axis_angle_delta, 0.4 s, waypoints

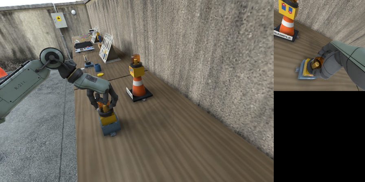R 629 238 149, 1 1 -100, 98 -19 0, 46, tips 19 20 149, 31 85 150, 8 85 150, -14 52 67. Base. Camera 699 -262 503, 14 83 -53, 97 -22 -9

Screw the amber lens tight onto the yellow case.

position: -0.1 0.0 -0.2; rotation: -0.03 0.02 -1.00 35.0; gripper: 3.2; thumb: 0.2 1.6 -0.2; index: -0.1 -1.0 -0.2; middle: -0.1 -0.7 -0.2; ring: 0.0 0.0 0.0
base: 0.1 0.0 0.0
